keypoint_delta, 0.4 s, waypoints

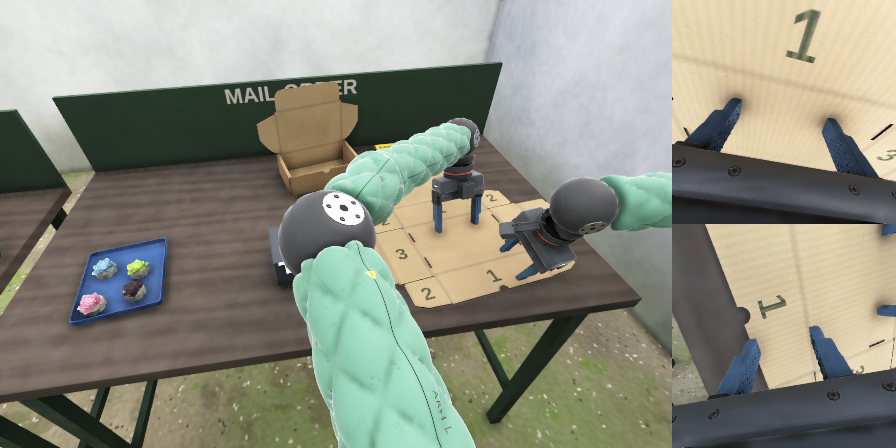R 358 549 480, -9 95 30, -27 -31 91, 55. L 284 579 634, 10 94 -32, 96 0 28, 90. Base. Camera 1416, -2 67 74, 100 3 0

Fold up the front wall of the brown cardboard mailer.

R504501483499501504499498503 L499507502503500500495499497 B500500500
